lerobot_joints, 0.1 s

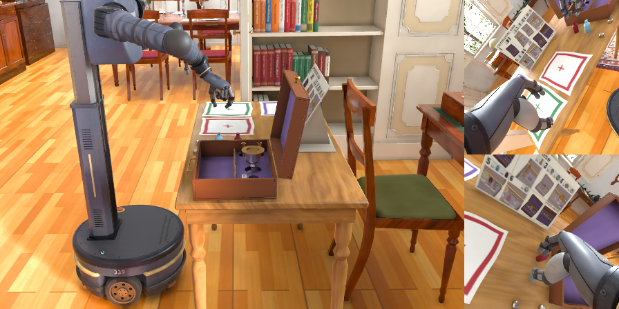R joints 82 39 -111 123 33 -82 109, 467 -136 167, 0 0 -100, 98 -21 0, 35, tips 16 22 124, 23 72 125, 6 72 125, -10 40 65, -21 39 59. L joints -27 47 17 144 54 -73 0, 331 269 205, 0 0 -100, -86 51 0, 52, tips 15 -13 125, 23 -81 126, 6 -80 125, -10 -40 66, -22 -39 59. Torso joints 770. Base. Camera 500 -2034 742, 0 92 -39, 100 -1 -2
{"right_j1.pos": 81.6, "right_j2.pos": 39.4, "right_j3.pos": -110.9, "right_j4.pos": 123.1, "right_j5.pos": 32.6, "right_j6.pos": -81.9, "right_j7.pos": 109.0, "right_grip.pos": 36, "right_thumb_x.pos": 15.6, "right_thumb_y.pos": 21.9, "right_thumb_z.pos": 124.1, "right_index_x.pos": 23.4, "right_index_y.pos": 71.7, "right_index_z.pos": 125.1, "right_middle_x.pos": 6.1, "right_middle_y.pos": 71.6, "right_middle_z.pos": 124.8, "right_ring_x.pos": -9.7, "right_ring_y.pos": 40.3, "right_ring_z.pos": 65.5, "right_little_x.pos": -21.1, "right_little_y.pos": 39.2, "right_little_z.pos": 59.5, "left_j1.pos": -26.9, "left_j2.pos": 46.9, "left_j3.pos": 16.6, "left_j4.pos": 143.9, "left_j5.pos": 53.5, "left_j6.pos": -73.4, "left_j7.pos": 0.0, "left_grip.pos": 54, "left_thumb_x.pos": 15.4, "left_thumb_y.pos": -13.5, "left_thumb_z.pos": 124.7, "left_index_x.pos": 23.3, "left_index_y.pos": -80.7, "left_index_z.pos": 125.9, "left_middle_x.pos": 6.2, "left_middle_y.pos": -80.4, "left_middle_z.pos": 125.2, "left_ring_x.pos": -9.8, "left_ring_y.pos": -40.3, "left_ring_z.pos": 65.6, "left_little_x.pos": -21.6, "left_little_y.pos": -38.6, "left_little_z.pos": 59.0, "t1.pos": 770.2, "forward.pos": 0.0, "left.pos": 0.0, "turn_left.pos": 0.0}

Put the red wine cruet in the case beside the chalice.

{"right_j1.pos": 81.7, "right_j2.pos": 44.2, "right_j3.pos": -111.9, "right_j4.pos": 118.6, "right_j5.pos": 31.5, "right_j6.pos": -73.6, "right_j7.pos": 102.9, "right_grip.pos": 30, "right_thumb_x.pos": 15.2, "right_thumb_y.pos": 24.6, "right_thumb_z.pos": 123.9, "right_index_x.pos": 23.4, "right_index_y.pos": 69.5, "right_index_z.pos": 125.0, "right_middle_x.pos": 6.1, "right_middle_y.pos": 71.7, "right_middle_z.pos": 124.8, "right_ring_x.pos": -9.7, "right_ring_y.pos": 40.3, "right_ring_z.pos": 65.8, "right_little_x.pos": -21.0, "right_little_y.pos": 39.2, "right_little_z.pos": 58.4, "left_j1.pos": -26.9, "left_j2.pos": 46.9, "left_j3.pos": 16.6, "left_j4.pos": 143.9, "left_j5.pos": 53.5, "left_j6.pos": -73.4, "left_j7.pos": -0.1, "left_grip.pos": 54, "left_thumb_x.pos": 15.4, "left_thumb_y.pos": -13.6, "left_thumb_z.pos": 124.7, "left_index_x.pos": 23.2, "left_index_y.pos": -80.7, "left_index_z.pos": 125.9, "left_middle_x.pos": 6.3, "left_middle_y.pos": -80.7, "left_middle_z.pos": 125.1, "left_ring_x.pos": -9.8, "left_ring_y.pos": -40.3, "left_ring_z.pos": 65.6, "left_little_x.pos": -21.4, "left_little_y.pos": -38.6, "left_little_z.pos": 59.1, "t1.pos": 770.4, "forward.pos": 0.0, "left.pos": 0.0, "turn_left.pos": 0.0}
